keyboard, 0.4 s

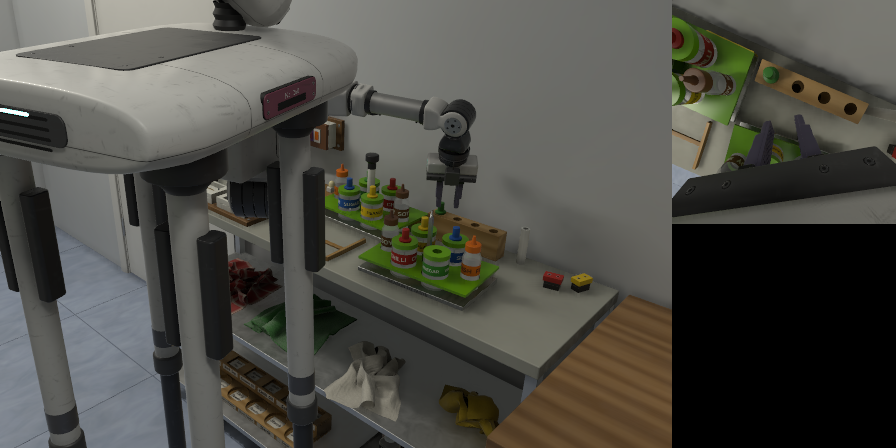R 274 578 1394, 3 97 25, 99 0 -11, 30. Base. Camera 709, 1 42 91, 100 -2 0

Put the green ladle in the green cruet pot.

> a1 f5 w59
